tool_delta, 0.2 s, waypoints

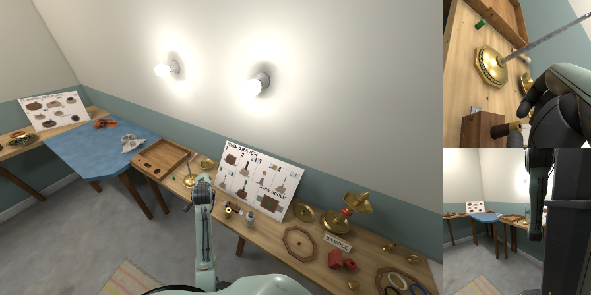R -77 701 473, 28 92 26, -43 -11 89, 11, tips 22 35 129, 23 77 130, 8 52 89, -13 48 80. Base. Head -48 40. Camera 784, 0 64 77, 100 0 0

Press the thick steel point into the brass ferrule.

R496499474500500500492t500504498i500497498m500500500r500501499 B500500500
